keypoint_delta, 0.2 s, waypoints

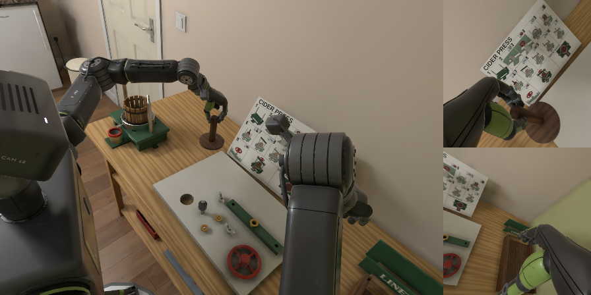R 222 393 267, 0 100 0, 90 0 43, 96, tips 15 -12 123, 21 106 124, 4 106 125, -13 107 122, -28 104 102. L 44 585 797, 0 100 1, -92 0 -39, 17, tips 15 -29 124, 23 -61 125, 6 -62 125, -10 -43 56, -22 -42 51. Base. Camera 856, 8 67 74, 99 -12 0

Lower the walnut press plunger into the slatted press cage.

R500500500500500500500500500 L456490545512501505484501494t503473490i498513495m500514494r499500500l500500500 B500500500
